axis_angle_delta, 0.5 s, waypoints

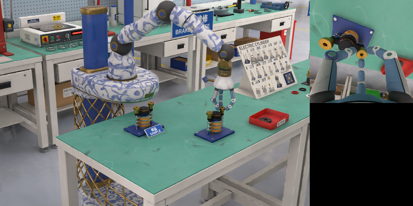R 602 142 126, -1 0 -100, 19 98 0, 31, tips 0 -23 146, 21 11 146, -20 12 146. Base. Camera 1769 -1375 848, -68 64 -35, 68 73 1

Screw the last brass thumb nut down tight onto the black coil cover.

position: 0.0 0.1 -0.2; rotation: 0.00 0.00 1.00 35.8; gripper: 1.0; thumb: 0.0 0.4 0.0; index: -0.6 -0.3 0.0; middle: 0.4 -0.1 0.0
base: 0.0 0.0 0.0
